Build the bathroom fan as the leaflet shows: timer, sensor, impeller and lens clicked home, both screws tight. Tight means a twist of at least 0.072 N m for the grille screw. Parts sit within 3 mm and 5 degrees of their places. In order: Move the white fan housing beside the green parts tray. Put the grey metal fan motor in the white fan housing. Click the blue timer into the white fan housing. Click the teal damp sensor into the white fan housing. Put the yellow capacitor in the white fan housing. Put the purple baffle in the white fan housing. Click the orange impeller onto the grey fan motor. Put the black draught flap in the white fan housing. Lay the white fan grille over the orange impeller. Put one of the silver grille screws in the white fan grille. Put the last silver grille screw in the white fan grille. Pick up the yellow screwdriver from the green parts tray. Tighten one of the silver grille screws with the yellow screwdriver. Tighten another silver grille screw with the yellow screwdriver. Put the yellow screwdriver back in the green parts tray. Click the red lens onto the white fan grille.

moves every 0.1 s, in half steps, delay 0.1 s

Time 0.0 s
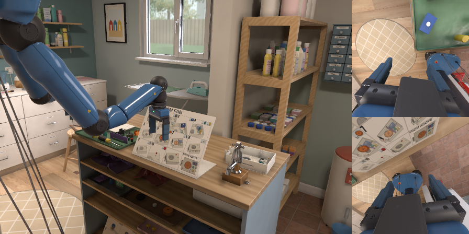C517 R485610531500600500560500420094e431577477 L333632658500600500560500420094e333577578

hold
R511498489501502498500
R525496473502504494500
R542492452506504491500
R558488435506506490500
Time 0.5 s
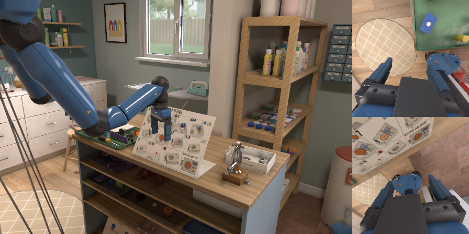C517 R490610525504600502558499419094e432578474 L333632658500600500560500420094e333577578

R567488423507508488500
R569488417505510487500
R565488416504510489500
R561486415504508489478
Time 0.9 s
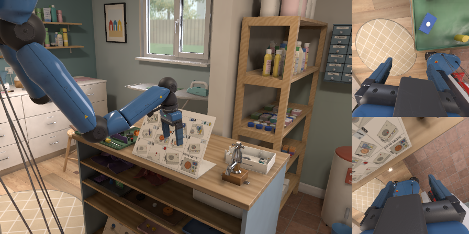C517 R505607507513599506552499415094e434580465 L333632658500600500560500420094e333577578

R558486413503508488500
R556486412502510490500
R555488410501510492500
R552488406498510493500
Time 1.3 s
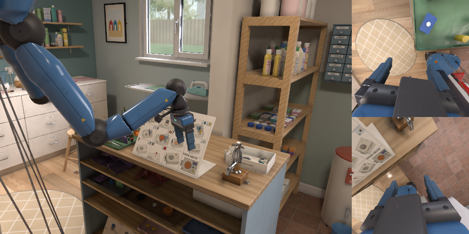C517 R517604488520598507546497411072e437580458 L333632658500600500560500420094e333577578

R548486405498510493500
R547486407498508493500
R543488414498508495500
R534490423498508495500
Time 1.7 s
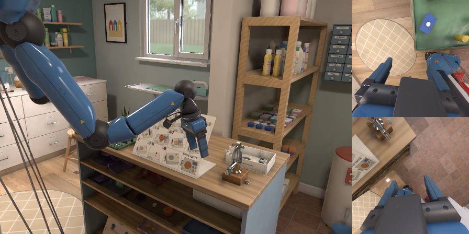C517 R527601467525597505540494409072e442579451 L333632658500600500560500420094e333577578

R527492442498506495500
R519494462499504497500
R510496480
R503498493
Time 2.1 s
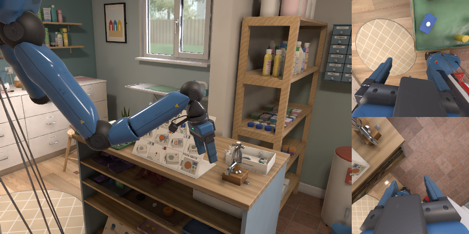C517 R532600458527596503537493407072e444578448 L333632658500600500560500420094e333577578

hold
R498500499
hold
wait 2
B503497504
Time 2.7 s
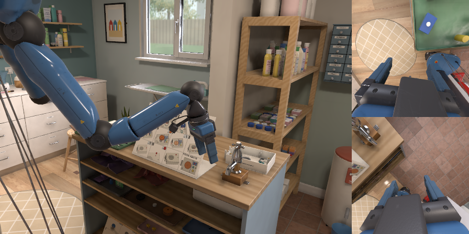C517 R532600458527596503537493407072e444578448 L333632658500600500560500420094e333577578

B507491511
B512485518
B517481524
B521476529
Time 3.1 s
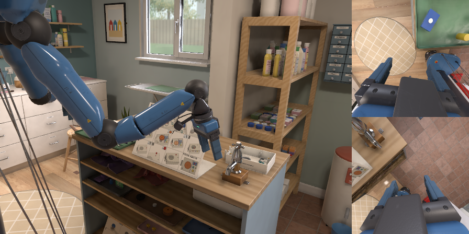C517 R539600465527596505542493409072e452578451 L331632655500600500564500423094e335577575

B525471535
B528468541
R502500501 B532465545
B534462548
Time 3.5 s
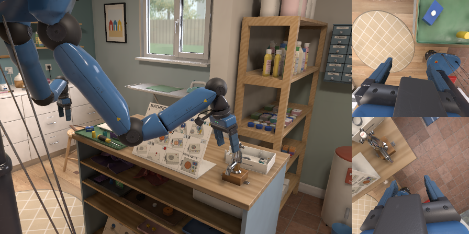C517 R557600485526596508552493415072e473578461 L328632648500600500573500431094e341577570

B536460551
B537460552
B537459552
B537459553
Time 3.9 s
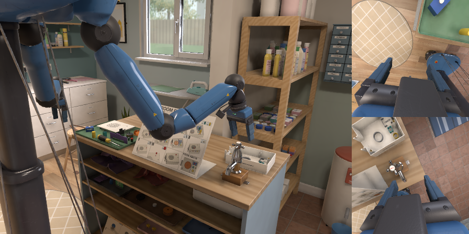C517 R577600514525596512565493424072e497578477 L325632639500600500583500444094e350577563

B536460552
B535462549
B532464545
B529467542
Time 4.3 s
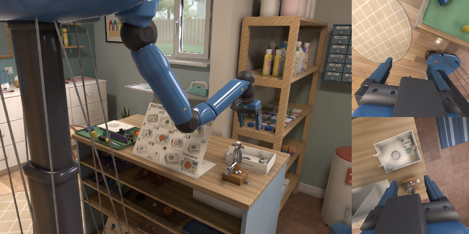C517 R591600545522596515576493435072e518578495 L323632630500600500590500457094e359577559

L498500499 B526471537
B522475532
B518479526
B513484520
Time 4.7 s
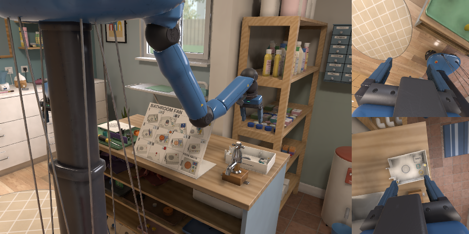C517 R598601566521596517582493443072e530578509 L322632623500600500594500466094e365577556

B508490513
B503495505
hold
hold
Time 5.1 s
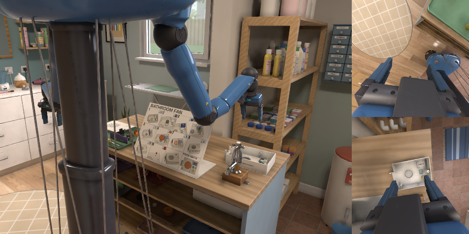C517 R599600571520596518583493445072e532578513 L322632622500600500595500469094e367577556

hold
hold
hold
R500522500496500505500
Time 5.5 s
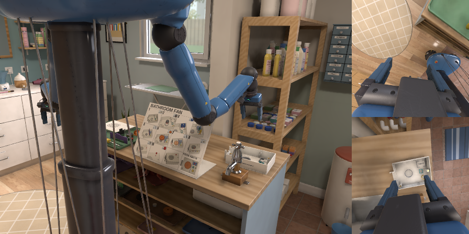C517 R599600571521596518583493445072e532578513 L322632622500600500595500469094e367577556

R496546499493500508500
R494570498489500513500
R493588495485500516500
R493596495485500518500
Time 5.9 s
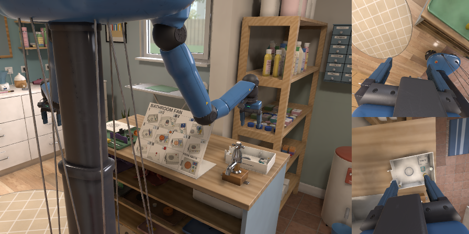C517 R598615570511599510584496446072e533577513 L322632622500600500595500469094e367577556

R493598497485500518500
R494586498488500515500
R496568499492500510500
R499548497
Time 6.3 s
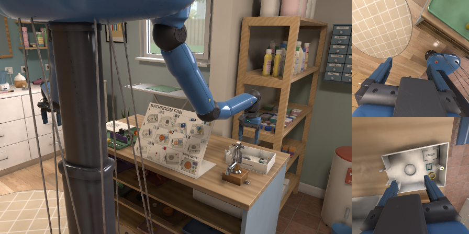C517 R597634570500600500584500446072e537574517 L322632622500600500595500469094e367577556

R499532497
R499518497
R498508499
hold
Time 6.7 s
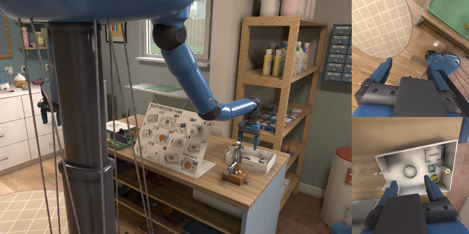C517 R596639569500600500584500446072e537574517 L322632622500600500595500469094e367577556

hold
R502500501
hold
hold
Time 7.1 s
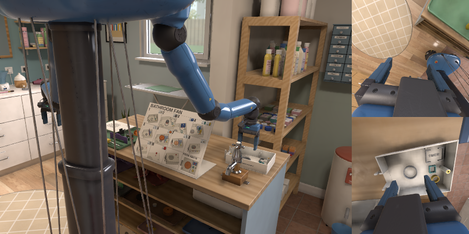C517 R597639570500600500584500446072e537574517 L322632622500600500595500469094e367577556

hold
R499518497
R498538499
R500544500
R502542501
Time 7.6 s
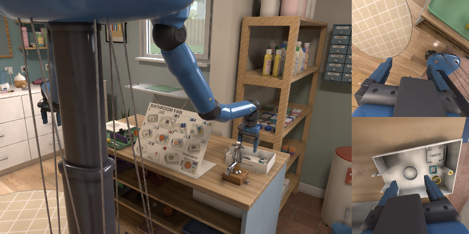C517 R596645569500600500584500446072e538573518 L322632622500600500595500469094e367577556

R501544498
R500542500
R500536500
R498528499
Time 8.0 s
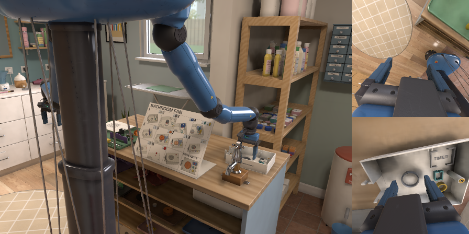C517 R597654569500600500584500446072e540570520 L322632622500600500595500469094e367577556

R500516500
hold
hold
R498500499500500500460
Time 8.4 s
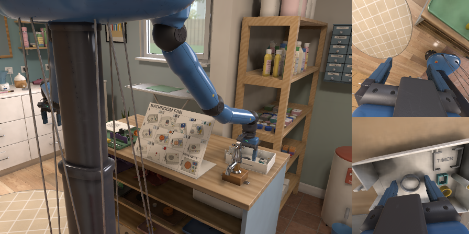C517 R596657570500600500584500446072e541570520 L322632622500600500595500469094e367577556

R498500499500500500460
R500500500500500500460
hold
R501498498
R501498498500500500460
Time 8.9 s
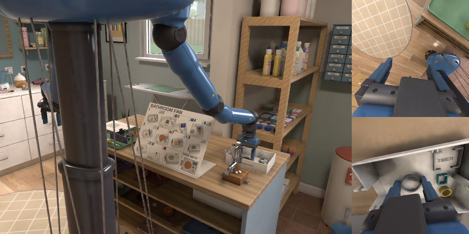C517 R596657570500600500584500446052e541570520 L322632622500600500595500469094e367577556

R500498500500500500490
R500498500500500500490
R500498500500500500490
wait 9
R500476500
R500452500
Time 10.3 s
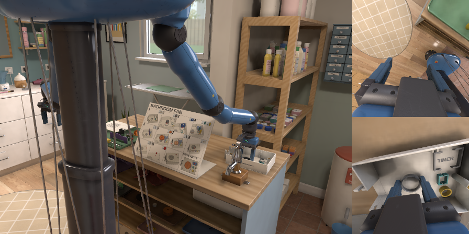C517 R597656570500600500584500446052e540571520 L322632622500600500595500469094e367577556

R500434500
R496424500
R484424509500498500500
R468434522500494500500
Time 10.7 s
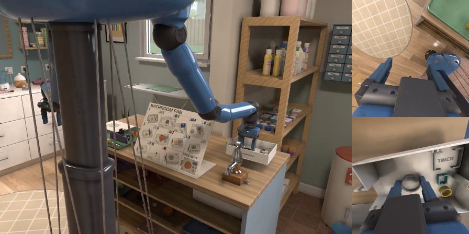C517 R595640570500600500584500446052e536574517 L322632622500600500595500469094e367577556

R445450541498492499500
R425462554498490499500
R416470560500488500500
R416472560499488502500
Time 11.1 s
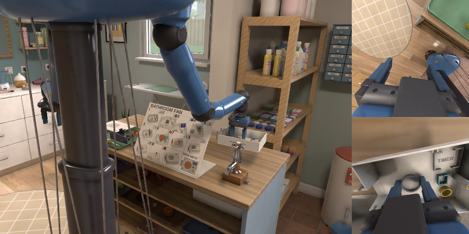C517 R580632581500600500588500453052e529576520 L322632622500600500595500469094e367577556

R417472558499488502500
R420470557502488501500
R429474549502488501500
R440478543500490500500
